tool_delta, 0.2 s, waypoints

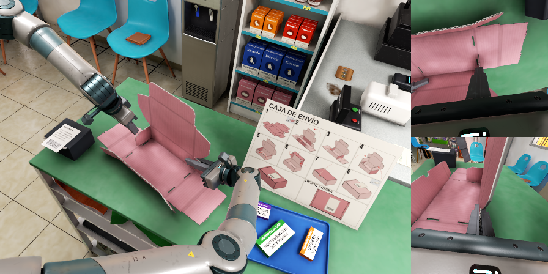R -8 849 636, -69 42 59, 65 1 76, 3. L -214 789 720, 23 93 27, -76 0 64, 0. Base. Camera 888, 4 75 66, 100 -6 0

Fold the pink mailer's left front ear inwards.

R500500500500500499497 L549514483500505500500
